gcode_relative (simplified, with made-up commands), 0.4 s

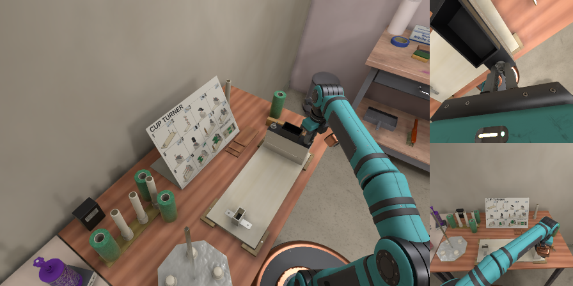R 225 -439 156, 0 0 -100, -67 -75 0, 15. Base. Camera 383 360 948, 19 -63 -76, -95 -31 2

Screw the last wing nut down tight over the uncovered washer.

G91 G1 X0.0 Y0.0 Z0.0 A0.0 B0.1 C-4.0 S39.5
